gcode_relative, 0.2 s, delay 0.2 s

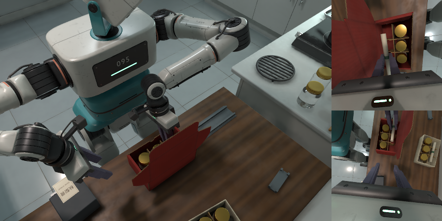R 350 -226 244, 1 40 -91, 100 -3 0, 53. L 370 14 142, 26 3 -96, -96 3 -26, 17. Base. Camera 731 -290 928, -49 39 -78, 63 78 0

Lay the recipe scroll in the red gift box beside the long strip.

T2 G91 G1 X1.9 Y-2.0 Z-6.7 A-0.2 B-0.1 C-0.1 S16.2
